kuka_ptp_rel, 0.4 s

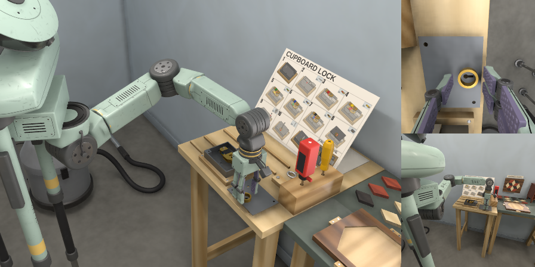R joints -40 105 87 100 75 90 5, 721 -98 43, 0 0 -100, -91 -42 0, 46. Torso joints 618. Base. Camera 464 -1026 932, 10 81 -58, 99 -12 0

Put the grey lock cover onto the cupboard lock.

PTP_REL {A1 -0.05, A2 -0.59, A3 0.75, A4 0.51, A5 0.72, A6 -0.73, A7 -0.27}
